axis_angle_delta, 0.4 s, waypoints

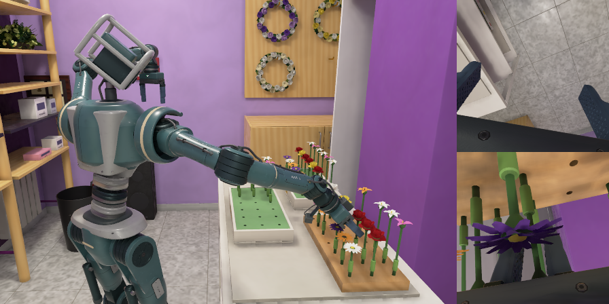R 316 -770 120, 41 -58 -71, 81 59 0, 22. L 374 164 464, 0 0 -100, 0 100 0, 110. Base. Camera -700 -972 639, 80 54 -26, 56 -83 0

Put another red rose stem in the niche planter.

right position: 0.0 0.0 0.0; rotation: 0.72 0.69 0.03 0.5; gripper: 0.0
left position: 0.0 0.0 0.0
base: 0.0 0.0 0.0
